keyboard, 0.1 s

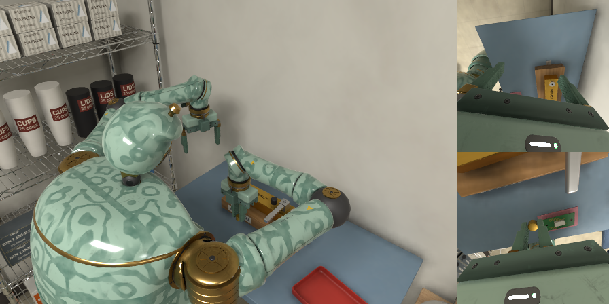R 25 750 777, 0 100 -1, 74 -1 -67, 19. L -101 624 999, 0 100 0, 88 0 47, 110. Base. Camera 1714, -1 55 84, 100 1 0

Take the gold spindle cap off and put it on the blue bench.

R> a17 f13 s6 x18
